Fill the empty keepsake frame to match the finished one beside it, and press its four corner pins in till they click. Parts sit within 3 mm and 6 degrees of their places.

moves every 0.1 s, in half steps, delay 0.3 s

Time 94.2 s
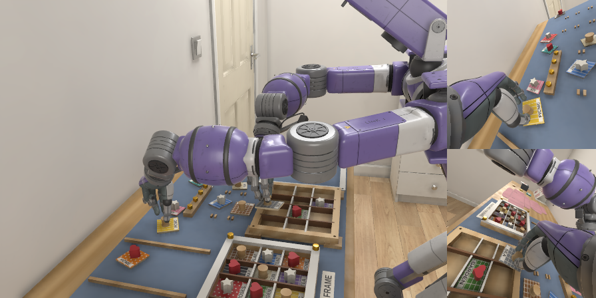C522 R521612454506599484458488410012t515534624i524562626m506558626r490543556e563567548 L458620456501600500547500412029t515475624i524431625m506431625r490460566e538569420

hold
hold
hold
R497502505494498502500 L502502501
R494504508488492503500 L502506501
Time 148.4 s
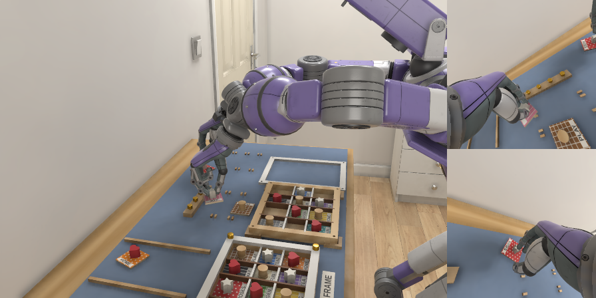C522 R481615535500600500432500573030t515525624i524569626m506569625r490540566e564560555 L493610463507600496600493498007t515466624i524444625m506444625r490458557e550542400

R497512503501502502500 L623500450498414486500e512496484
L613506452499420488500e510504485
R499500498 L596518457499432490500e510510483
L570528469500452492500e505512490
L541530482500472492500
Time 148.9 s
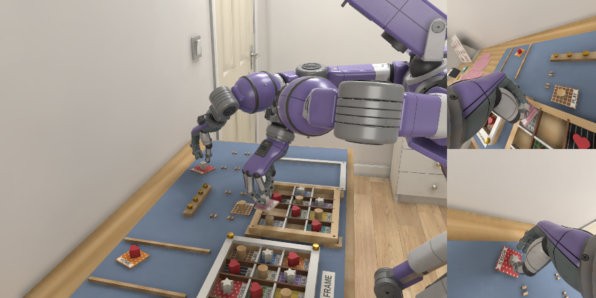C522 R477619539500600500438500578030t515525624i524569626m506569625r490540566e563563549 L524610451515599504574486566007t515466624i524444625m506444625r490458556e554544394

L519524492498486494500t501489497i498505499r500499499
Lt501491498i499504499m500504498
hold
Li499505498
Lt501491497
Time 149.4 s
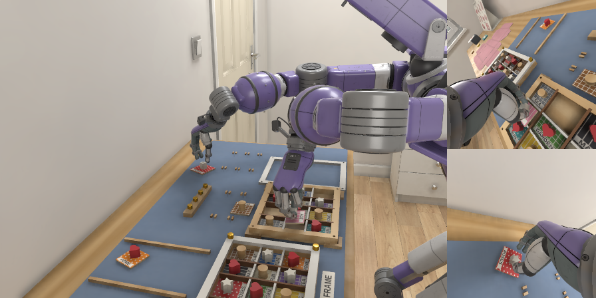C522 R477619539500600500438500578030t515525624i524569626m506569625r490540566e563563548 L534616447517598508555484582007t515466624i523443625m506444625r490457556e554546392

R500502500 L502502499501502502500
R499506498 L502508499500506506500
R499508498 L502510499500506506500
R499510498 L502512499501504504500
R500510500 L499508498
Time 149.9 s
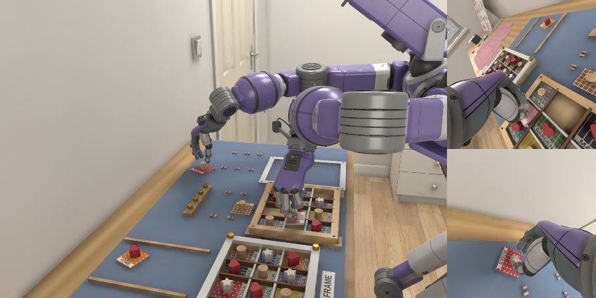C522 R477619539500600500438500578030t515525624i524569626m506569625r490540566e563564548 L534616446516598508557485581008t515466624i523443625m506444625r490457555e554547392

R500512500 L495506497
R500512500 L495504497497500505500
R500512500 L500506500493500512500
R500510500 L505508503490500517500
L507510504490500517500
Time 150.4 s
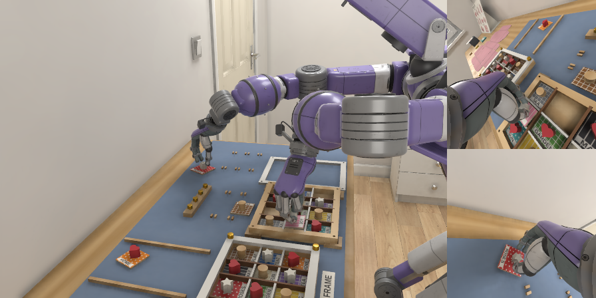C522 R477622539500600500438500578030t515525624i524569626m506569625r490540566e563565548 L533618446513599507559486580008t515466624i523443625m506444625r490457555e555548392

L507510504492500515500
L507512504494500514500
L505512503495500510500
L504512501497500505500
L502508501
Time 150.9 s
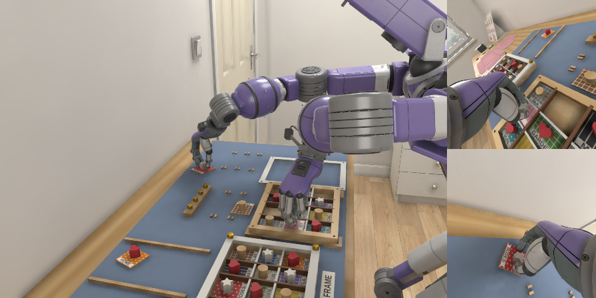C522 R477623539500600500438500578030t515525624i524569626m506569625r490540566e563566547 L534621447499600500560501580008t515466624i523444625m506444625r490457555e550548397

hold
hold
hold
Rt500505500i500494500m500496501 Lt500495499i500503499m500502499
Lt500501500i500501500m500501500
Rt500505500i500494500m500495500 Li500499500m500499500
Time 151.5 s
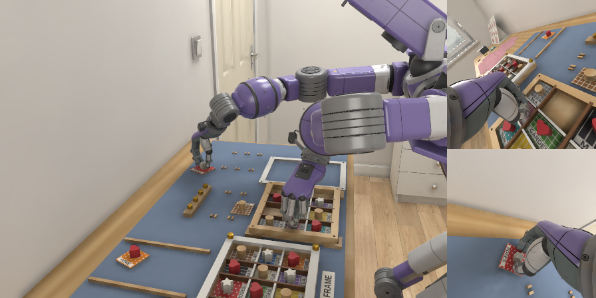C522 R477623539500600500438500578030t515525624i524569626m506569625r490540566e563566547 L535622447497600499559503580008t515466624i523443625m506444625r490457555e549549399

Rt500504500i500494500m500494500 L500498500t500502500i500498500m500498500
Rt500504500i500494500m500494500 L500488500t500502500i500497500m500497500
Rt500504500i500494500m500495500 L498476499t500503500i500497500m500497500
Rt500505500i500494500m500494500 L487466498500504500500t500505500i500493500m500493500r500502504
Rt500501500m500494500 L471464494500508500500m500493500r500503506e519478480
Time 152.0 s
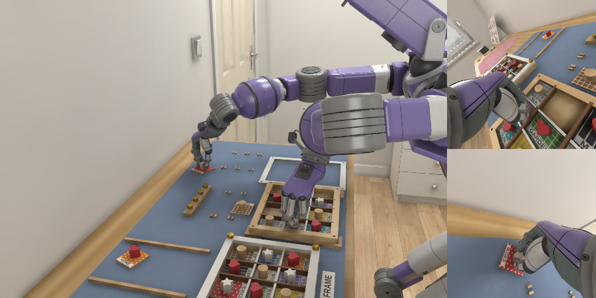C522 R477623539500600500438500578014t515531624i524560626m506561626r490540566e563566548 L535621447497600499560503580012t515468624i524441625m507441625r490457555e549549398

Rt500500499i500499499m500494499 L442474486500516500500i500495500r500502508
Rt500500499m500496499 L415488479500524500500
Rt501510498i499495499r500500499 L390498474499530498500r500500504
R500498500t501516496i499492498m500496497r500500497 L375500470500536500500
R500488500t501515496 L370500469500538500500r500500502
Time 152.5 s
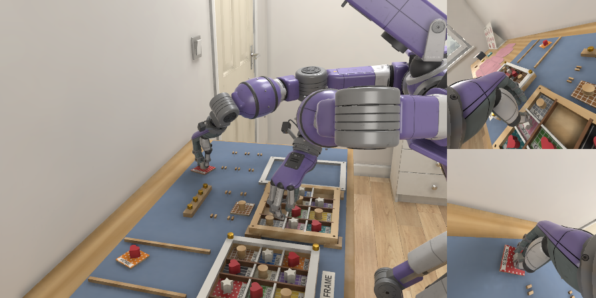C522 R477623539500600500438500578010t515531625i524556626m506555626r490540566e563566548 L524615445497600499568502574025t515473624i524434625m507433625r490460563e554546393

R501476498t501513496m499495497r500500497 L368500470500538500500
R507456490500494500500r500500497 L366500468500538500500
R514444477498482501500i498493497m499494497 L366500468501538502500
R528446454498464499500t502513496r500500497 L368500468501538502500
R544462431497450497500t503514496i497492497m500493497r500501497e516468556 L369500472501536502500e470502532
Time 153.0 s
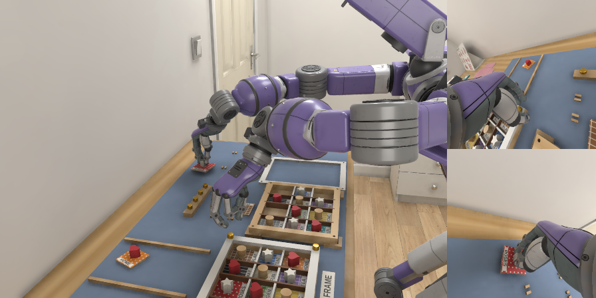C522 R478619538500600500437500578007t514534624i525555626m506556626r490540562e563564549 L492615437499600500587501549025t515473624i524433625m507433625r490459566e557550389

R558478408495434497500t503515495i497491497e518476555 L366500468500538500500e461502551
R565492395494426495500t503516495r500501498e518486547 L371500471501536502500
R569502392494422493500r500501498e511500532 L391508476501530502500
R569502388496420493500i498490496m499493497e508502519 L411516482501524502500
R568502391496422493500r500501499e501504504 L444522487501516502500
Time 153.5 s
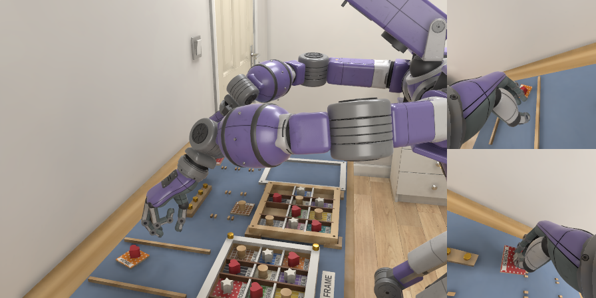C522 R489610520502600498409502541007t515534624i524555626m507556625r490541558e567557562 L459614429501600500598499518025t515473624i524433625m507433625r490459566e548551399

R567500389496420493500 L469524494499510502500
R569500388496420493500 L487518498499504502500
R571502387498420492500
R568502391500422494500
R565502394500424494500e482510447
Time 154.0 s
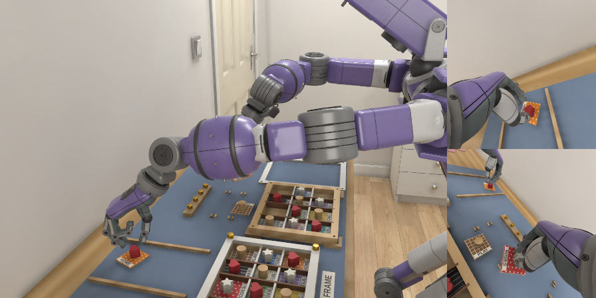C522 R507610492509600499404508472007t515534625i524555626m506556625r490542556e567558563 L445619426500600500600500505025t515473624i524433625m507433625r490459566e542558410

R556514407500434494500e484514444
R543524427501450496500
R530530452499466496500 L500500500
R516526475499482498500
R506516492
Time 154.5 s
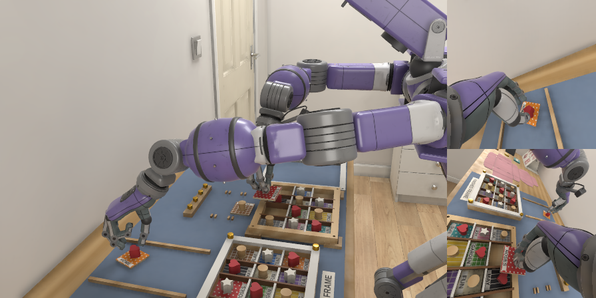C522 R522613467512599507437513423007t515534625i524555626m506556625r490542556e563562551 L445619426500600500600500505025t515473624i524433625m507433625r490459566e542558410

hold
R500502500
hold
Lt500503500i500497500m500497500
R501502502495502497500 L501504502502502499500m500496500
R501504502493502496500 L501506502i500497500
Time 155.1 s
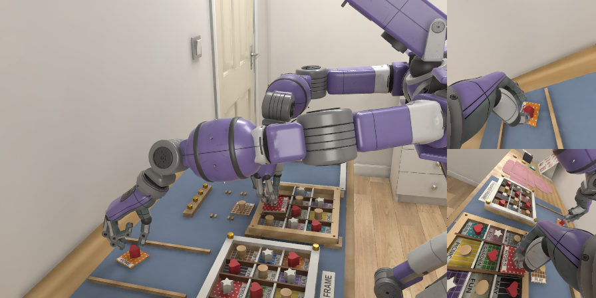C522 R524616464512599507444513418007t515534625i524555626m506556625r490542556e563565548 L445619426500600500600500505025t515473624i524433625m507433625r490459566e542558410

R501508502 L501510502
R499508498 L501510502
R497506497 L500512500
R493504496498500501500 L500512500
R496506499495502506500 L500512500
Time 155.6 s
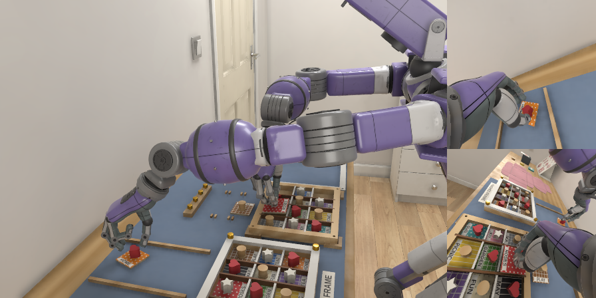C522 R524618464514599504443511419007t515534625i524555626m506556625r490542556e563567550 L445621427500600501600500505032t515476624i524430625m507429625r490459566e542559410

R501508502493502510500 L498510501
R503510503494500514500i498490496m500495498r500501499 L498506501
R505510503494500514500
R507512502495500512500
R505512503494500508500
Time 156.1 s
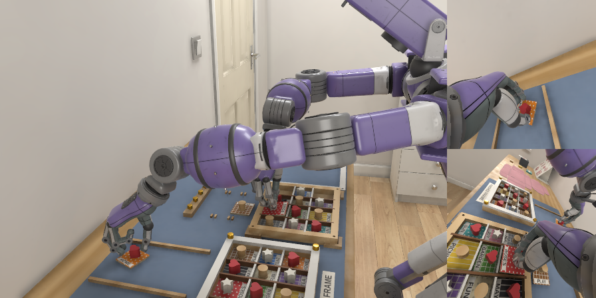C522 R524619464508600500442505419007t515533625i524555626m506555626r490543556e564568552 L445623427500600501600500505032t515476624i524430625m507429625r490459566e541561410

R505510503
R502510501499500502500e502500506
hold
hold
hold
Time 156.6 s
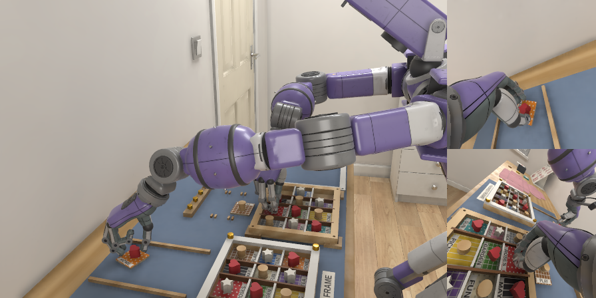C522 R525622464502600496442498419007t515533625i525554626m507556626r490543555e565570556 L445623427500600501600500505032t515476624i524430625m507429625r490459566e541561410

R500502500t502512496i497492497m499496498 L500502500t500497500i500503500m500502500
R500502500500498500500t501504499i499497499m500499499 Lt500495500i500505500m500504500
Rt500499500i500501500m500501500 Lt500495500i500505500m500504500
R500498500t500499500i501501500m500501500 Lt500495500i500505500m500504500
R500490500t500498500i500502500m500502500 Lt500496500i500505500m500504500
R501476502500502500500t500498500i500502500m500503500 Lt500496500i500505500m500504500
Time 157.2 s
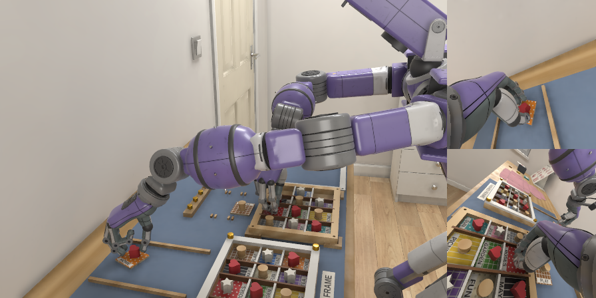C522 R525622464501600497443498418009t515532625i524555626m506556625r490543555e565570556 L445623427500600501600500505024t515472624i524434625m507433625r490459566e541561410

R504464513t500495500i500507500m500507500r500499502 Lt500501500i500501500m500504500
R507460531500504500500t500493500i500511500m500510500r500499505 Lm500505501
R514466561500508500500t501496500r500499505 Lm500505500
R522478589502512499500i499505500r500499505e532480582 Lt500494499i499503499m500500499
R529486612502514499500r500499505e549482602 Lt501488497i499506498m499501498r500500498
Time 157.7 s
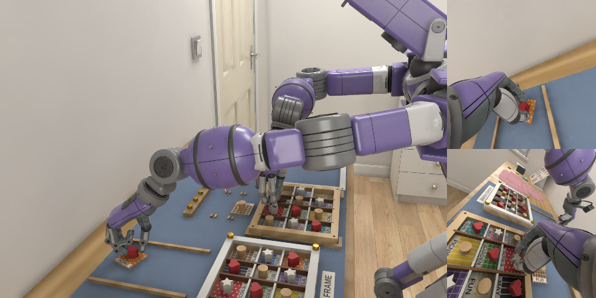C522 R526616467501600497441498419022t514527625i525563626m506564626r490542558e565567559 L445623427500600501600500505018t515471625i524437626m507438626r490459566e541561410

R533486626502516499500r500499504e561486607 L500498500t501483495i499508498m499504497r500500497
R534488636502516499500r500499503e577490613 L500490500m499506498
R534486638502516499500t500501500r500499502e587490606 L502476501500502500500t501491497i499506498m500504498r500500497
R534484636502516499500e594488593 L506454505500510500500t501491498r500500497
R535488635504518499500e602490587 L513444509500520500500
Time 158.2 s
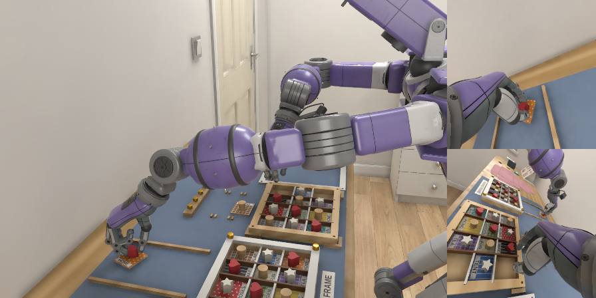C522 R533612495500600497432498427028t515525625i524568626m506568626r490541565e579563583 L445623426500600501600500505015t515468624i524438626m506438625r490459564e541561410

R535488635503518497500e610492578 L525446520502538499500r500500497
R532486632501516498500e613492565 L536458531504558499500
R530486623502514499500 L549476538504574499500
R525488607502514499500 L556490542504586499500t502488496i499507498m500505498r500499498
R520494575502510499500 L560500543504590499500t502486496r500499498
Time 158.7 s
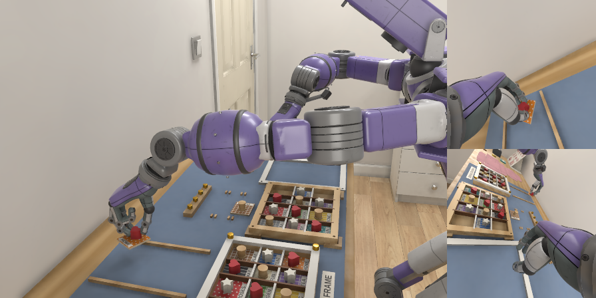C522 R541608529500600499421499438027t515526625i524568626m506568626r490540566e605561605 L450611430500600501598500479015t515469624i524439625m506439625r490459559e545556404

R512496549502506499500 L563502546506592498500i499508498m500506498r500499498
R504498520 L563502544505588496500r500499499
L568502547503592495500r500499499e483508528
L569500544503592495500e478502538
L572500546503592495500
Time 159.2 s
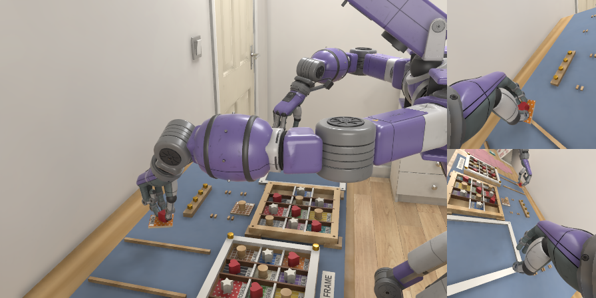C522 R546606547500600500417500444027t515526625i524568626m506568626r490540566e621561611 L465610441503600503556501417015t515469624i524439625m507439625r490458557e546561401

L571500544501588496500
L576504545501590496500
L579502543499590496500
L584502544498592494500e485496536
L583500542496590495500e487492533
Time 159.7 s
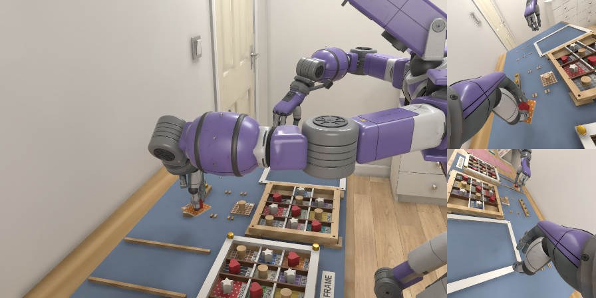C522 R546606547500600500417500444027t515526625i524568626m506568626r490540566e621561611 L483609452506600500481502402015t515469624i524439626m507439625r490457556e542562410

L585500542496592495500e490494530
L587502541496592495500e491498528
L589502541496590495500e489498528
L591500540497590497500e494490523
L592500538496590499500e495468524
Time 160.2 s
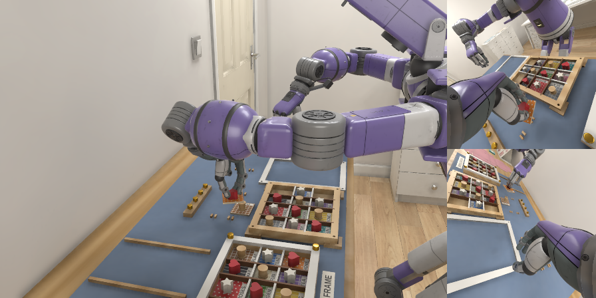C522 R546606547500600500417500444027t515526625i524568626m506568626r490540566e621561611 L504609463506600493416501446015t515469624i524439626m507439625r490457556e539561417

L596500536496590499500e494450531
L601500537496590499500e493440542
L602500535496590499500
L601500533496588499500e499440561
L601502533496588501500e504428572
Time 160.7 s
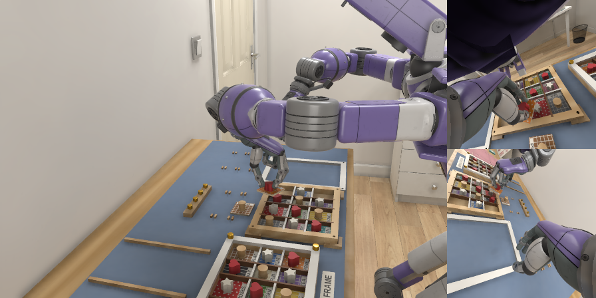C522 R546606547500600500417500444027t515526625i524568626m506568626r490540566e621561611 L528609472498599488403501523015t515469624i524439626m507439625r490457556e537552424

L599500532496582501500e506440577
L591512526498574501500e504470570
L570522519500558500500
L545530512500538500500
L526528509500520500500
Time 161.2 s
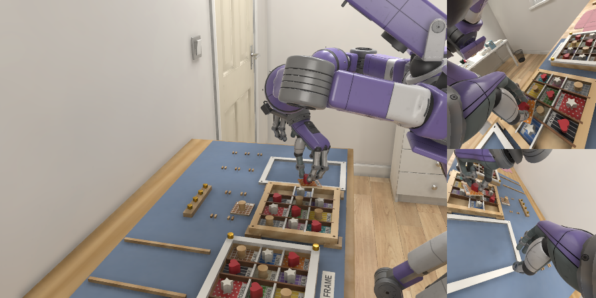C522 R546606547500600500417500444027t515526625i524568626m506568626r490540566e621561611 L553610480488599490444502583015t515469624i524439626m507439625r490457556e538540441

L509516504
Lt503486496i498509497
hold
L500500500
Lt502491498i499507498m500503499r500499500
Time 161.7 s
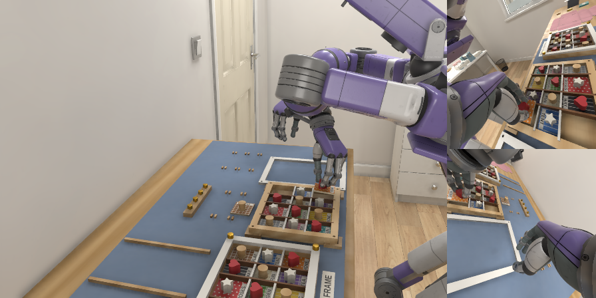C522 R546606547500600500417500444027t515526625i524568626m506568626r490540566e621561611 L559615482486599492460502592015t515469624i524439625m507439625r490457556e537542447

L497504503498502501500
L495506506495502504500
L495510506495502506500t501490497
L499510502
L501508502
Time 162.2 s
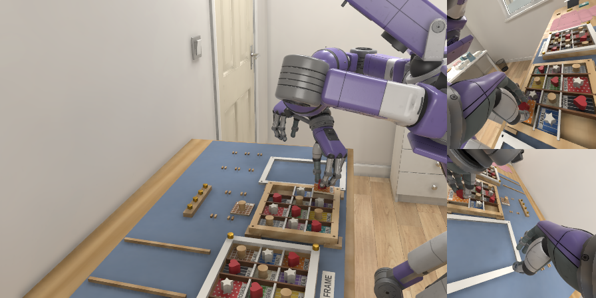C522 R546606547500600500417500444027t515526625i524568626m506568626r490540566e621561611 L558616482485598491461503592016t516469625i524439626m507439625r490456556e537542449

L505504503
L505504503501500496500
L502508499505500490500
L495510497509500487500
L493512498509500487500
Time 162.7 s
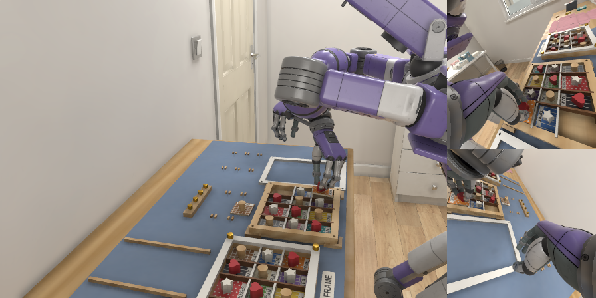C522 R546606547500600500417500444027t515526625i524568626m506568626r490540566e621561611 L559617483484598490461503592015t515469624i524439626m507439625r490456556e537543451

L493512498509500487500e497508476
L495512497507500488500
L495510497505500490500
L498510499
L498508501
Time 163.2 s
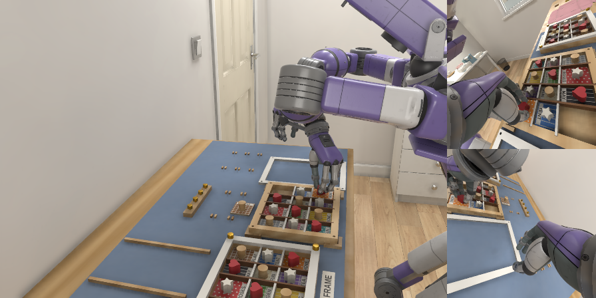C522 R546606547500600500417500444027t515526625i524568626m506568626r490540566e621561611 L558620483495600497461501592015t515469624i524439626m507439625r490456556e536546444

L498506501
hold
hold
L500500500t502492498i498506498
Lt501497499i499502499m500501499
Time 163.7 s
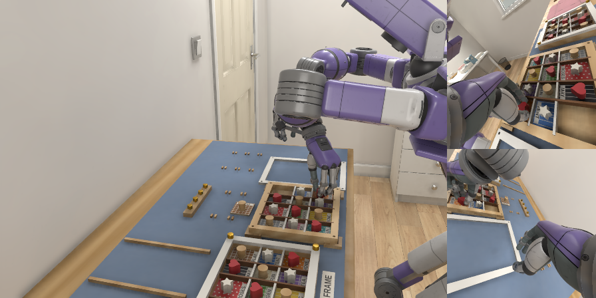C522 R546606547500600500417500444027t515526625i524568626m506568626r490540566e621561611 L558622482498600498461501592015t515469624i524439626m507439625r490456556e536548443

Lt500501500i501500500m500499500
L500496500t500501500i501499500
L500488500t500501500i500498500m500498500
L500476500500498500500t500502500i500497500m500497500
L496466499500492500500t500504500i500495500m500495500
L491464498500482500500i500495500m500495500r500502504
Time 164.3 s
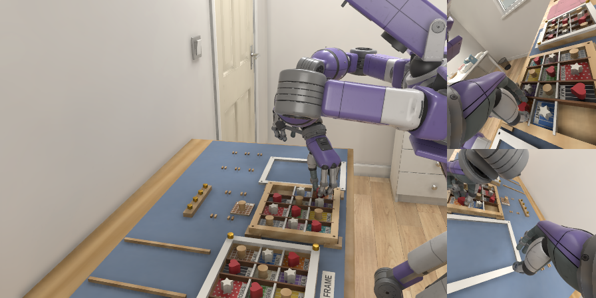C522 R546606547500600500417500444027t515526625i524568626m506568626r490540566e621561611 L558621482498600498461501592019t515471624i525437626m507437625r490456556e536547443

L482476497500462500500r500501505e504484470
L473488493500444500500i499498500r500501505e503494462
L464498492500426500500r500501505e502506451
L462500492502418499500r500501504e503514441
L460500493502414499500r500501504e507508440
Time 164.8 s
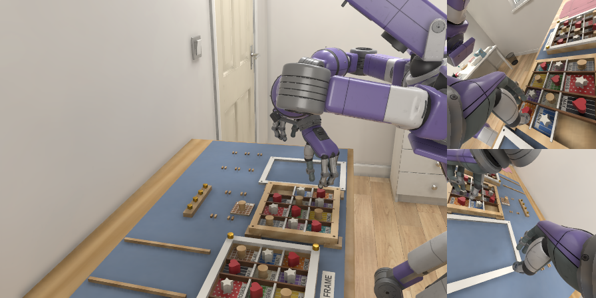C522 R546606547500600500417500444027t515526625i524568626m506568626r490540566e621561611 L554614482498600498440500580028t515475624i524431626m507431625r490458561e537544437

L460500491502414499500r500501502e510508441
L460500491502416499500e513508438
L460500491502416499500e517506437
L460500491501414502500e521504436
L460500491501412502500e524508433
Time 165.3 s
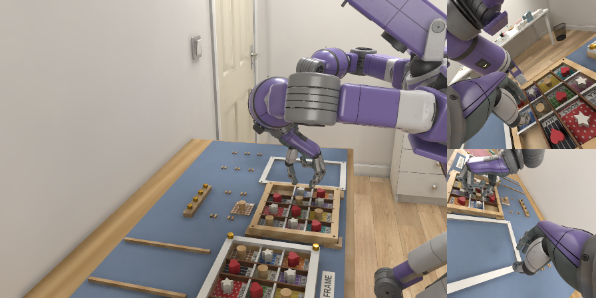C522 R546606547500600500417500444027t515526625i524568626m506568626r490540566e621561611 L544614480500600498401501517029t515475624i524431626m507431625r490460566e539546422

L460500491500414500500e527504436
L460500491502416499500e530500439
L460500493502416501500
L462498492501416502500
L462500490501414502500
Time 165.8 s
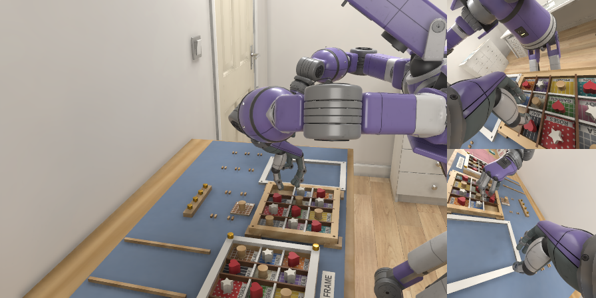C522 R546606547500600500417500444027t515526625i524568626m506568626r490540566e621561611 L534615477501600499418500443029t515475624i524431626m507431625r490460566e545547406

L462500490501414502500
L460498493501414502500e537508449
L460498493500414500500e532508459
L460500493502414499500e528508467
L462500492502414499500e522510475
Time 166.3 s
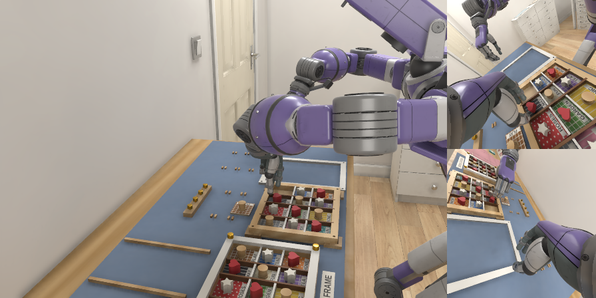C522 R546606547500600500417500444027t515526625i524568626m506568626r490540566e621561611 L524614475500600499479499402029t515475624i523431626m507431625r490460566e554549392

L460500491500412500500e514508483
L460498491501412502500e505496496
L460500493501412502500
L462502492500416500500
L465506494498426501500
